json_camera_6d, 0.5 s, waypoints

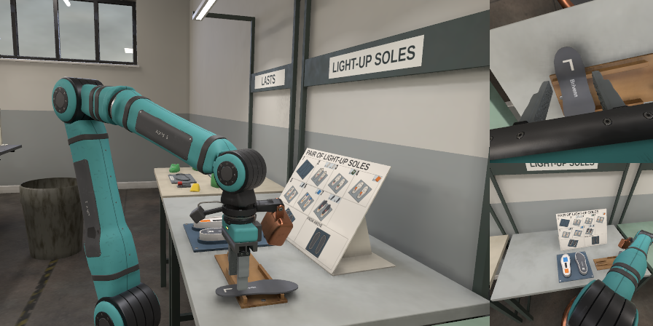R -15 236 775, -2 99 14, -28 -15 95, 60. Camera 398, 2 -99 -15
{"arm": {"position": [-0.015, 0.236, 0.775], "rotation": [-0.960, 0.017, -0.279, -0.278, -0.145, 0.950], "gripper": 0.060}}

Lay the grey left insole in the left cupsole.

{"arm": {"position": [-0.014, 0.254, 0.778], "rotation": [-0.960, 0.017, -0.279, -0.278, -0.145, 0.950], "gripper": 0.060}}
